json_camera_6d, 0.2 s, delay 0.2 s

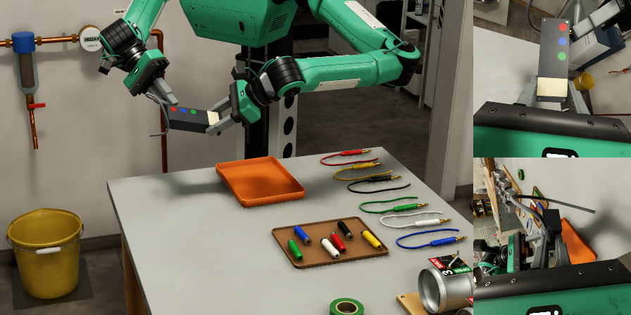R -154 -124 1817, 60 77 -22, -57 60 56, 12. L -58 -82 1826, -80 47 38, -8 -71 70, 47. Camera 1752, 0 -91 -41
{"right": {"position": [-0.154, -0.124, 1.817], "rotation": [-0.565, 0.215, -0.797, -0.568, 0.599, 0.564], "gripper": 0.012}, "left": {"position": [-0.058, -0.082, 1.826], "rotation": [-0.595, -0.534, -0.600, -0.076, -0.706, 0.704], "gripper": 0.047}}

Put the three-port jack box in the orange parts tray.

{"right": {"position": [-0.151, -0.134, 1.833], "rotation": [-0.641, 0.136, -0.755, -0.561, 0.588, 0.582], "gripper": 0.000}, "left": {"position": [-0.059, -0.086, 1.828], "rotation": [-0.592, -0.556, -0.583, -0.038, -0.703, 0.710], "gripper": 0.035}}
